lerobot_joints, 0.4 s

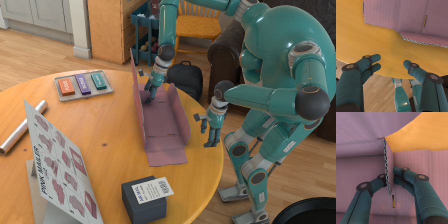R joints 124 51 -119 105 -109 44 9, 557 -112 19, 36 6 -93, -10 -99 -11, 0, tips 0 -6 144, 12 8 145, -12 9 141. L joints 99 87 -87 130 -97 59 -24, 414 222 57, 12 -17 -98, -3 -99 17, 50, tips 0 34 145, 12 -33 147, -12 -32 147. Torso joints 402. Base. Camera 892 1186 970, -25 -76 -60, -96 29 4
{"right_j1.pos": 124.4, "right_j2.pos": 50.7, "right_j3.pos": -119.3, "right_j4.pos": 105.1, "right_j5.pos": -109.5, "right_j6.pos": 43.6, "right_j7.pos": 9.0, "right_grip.pos": 0, "right_thumb_x.pos": 0.0, "right_thumb_y.pos": -6.0, "right_thumb_z.pos": 144.2, "right_index_x.pos": 11.5, "right_index_y.pos": 8.4, "right_index_z.pos": 144.7, "right_middle_x.pos": -11.5, "right_middle_y.pos": 8.7, "right_middle_z.pos": 140.9, "left_j1.pos": 99.1, "left_j2.pos": 86.8, "left_j3.pos": -86.9, "left_j4.pos": 130.2, "left_j5.pos": -96.5, "left_j6.pos": 59.3, "left_j7.pos": -23.9, "left_grip.pos": 39, "left_thumb_x.pos": 0.0, "left_thumb_y.pos": 34.1, "left_thumb_z.pos": 145.5, "left_index_x.pos": 11.5, "left_index_y.pos": -32.7, "left_index_z.pos": 146.8, "left_middle_x.pos": -11.5, "left_middle_y.pos": -32.5, "left_middle_z.pos": 146.7, "t1.pos": 401.8, "forward.pos": 0.0, "left.pos": 0.0, "turn_left.pos": 0.0}

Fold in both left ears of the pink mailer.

{"right_j1.pos": 122.4, "right_j2.pos": 49.5, "right_j3.pos": -119.9, "right_j4.pos": 103.7, "right_j5.pos": -110.5, "right_j6.pos": 42.6, "right_j7.pos": 9.6, "right_grip.pos": 0, "right_thumb_x.pos": 0.0, "right_thumb_y.pos": 5.1, "right_thumb_z.pos": 139.0, "right_index_x.pos": 11.5, "right_index_y.pos": 1.1, "right_index_z.pos": 142.5, "right_middle_x.pos": -11.5, "right_middle_y.pos": 5.5, "right_middle_z.pos": 143.1, "left_j1.pos": 98.6, "left_j2.pos": 71.6, "left_j3.pos": -85.9, "left_j4.pos": 123.1, "left_j5.pos": -116.2, "left_j6.pos": 62.7, "left_j7.pos": -9.7, "left_grip.pos": 39, "left_thumb_x.pos": 0.0, "left_thumb_y.pos": 33.8, "left_thumb_z.pos": 145.5, "left_index_x.pos": 11.5, "left_index_y.pos": -33.0, "left_index_z.pos": 146.9, "left_middle_x.pos": -11.5, "left_middle_y.pos": -32.8, "left_middle_z.pos": 146.7, "t1.pos": 401.2, "forward.pos": 0.0, "left.pos": 0.0, "turn_left.pos": 0.0}
